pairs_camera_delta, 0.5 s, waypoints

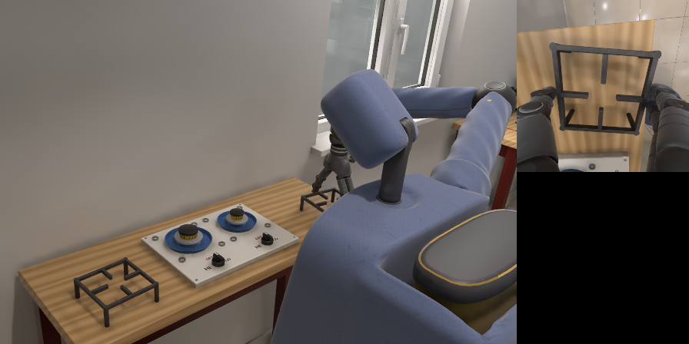R 255 97 1828, -7 90 42, 55 38 -74, 152, tips 0 -92 176, 15 90 178, -15 90 178. Base. Camera 871, 6 -91 -41

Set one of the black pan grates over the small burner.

position x=+0 y=+0 z=+0 rotation rx=+0.0 ry=+0.1 rz=+0.1 grip=-19 thumb thumb_x=+0 thumb_y=+20 thumb_z=+4 index index_x=+0 index_y=-17 index_z=+3 middle middle_x=+0 middle_y=-17 middle_z=+3 | base forward=+0 left=+0 turn_left=+0.0
